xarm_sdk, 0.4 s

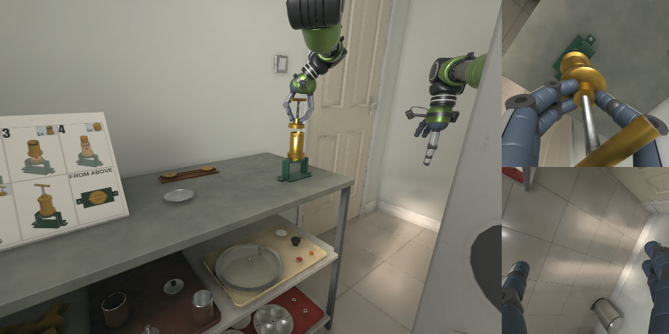R 445 -429 924, 39 -22 -89, 74 -51 45, 126, tips 0 -75 146, 12 74 147, -12 74 147. L 623 -42 1009, 6 12 -99, 49 86 13, 16, tips 0 18 145, 12 -16 146, -12 -15 146. Base. Camera -187 296 1093, 93 -19 -30, -20 -98 0
right.set_servo_cartesian([444.8, -428.8, 923.5, 153.3, -1.9, 56.5])
right.set_gripper_position(850)
right.move_thumb(0.0, -74.9, 145.6)
right.move_index(11.5, 73.7, 146.7)
right.move_middle(-11.5, 73.7, 146.7)
left.set_servo_cartesian([622.5, -42.3, 1009.0, 172.5, -0.3, 150.7])
left.set_gripper_position(108)
left.move_thumb(0.0, 17.6, 144.8)
left.move_index(11.5, -16.1, 146.4)
left.move_middle(-11.5, -15.2, 146.3)
base.move(0.0, 0.0, 0.0)

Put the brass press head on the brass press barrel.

right.set_servo_cartesian([444.8, -428.5, 923.7, 153.3, -1.9, 56.5])
right.move_index(11.5, 73.6, 146.8)
right.move_middle(-11.5, 73.6, 146.8)
left.set_servo_cartesian([622.6, -44.9, 987.7, 174.1, 0.0, 150.7])
left.set_gripper_position(10)
left.move_thumb(0.0, 5.8, 140.3)
left.move_index(11.5, -6.1, 142.6)
left.move_middle(-11.5, -5.4, 142.5)
base.move(0.0, -0.1, 0.0)
